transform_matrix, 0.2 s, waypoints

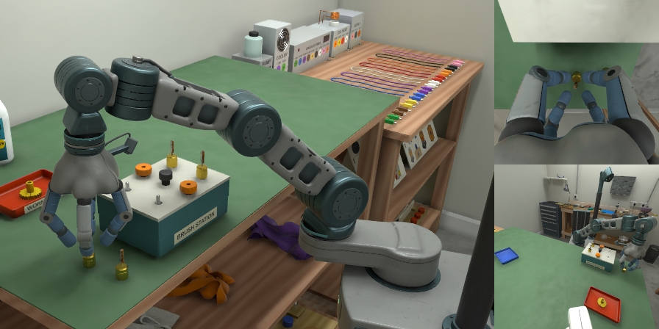R 583 341 1115, 4 2 -100, -43 90 0, 36, tips 0 -28 157, 28 0 157, 0 27 157, -27 0 157. Base. Camera 151 1064 1653, 21 -87 -44, -97 -26 5
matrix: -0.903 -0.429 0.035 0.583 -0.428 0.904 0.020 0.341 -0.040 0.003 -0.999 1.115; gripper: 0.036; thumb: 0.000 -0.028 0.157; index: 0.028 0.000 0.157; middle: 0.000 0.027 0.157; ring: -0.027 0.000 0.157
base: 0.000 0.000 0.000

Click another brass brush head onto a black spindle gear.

matrix: -0.904 -0.428 0.005 0.584 -0.428 0.904 0.001 0.341 -0.005 -0.001 -1.000 1.084; gripper: 0.029; thumb: 0.000 -0.024 0.157; index: 0.024 0.000 0.157; middle: 0.000 0.023 0.157; ring: -0.024 0.000 0.157
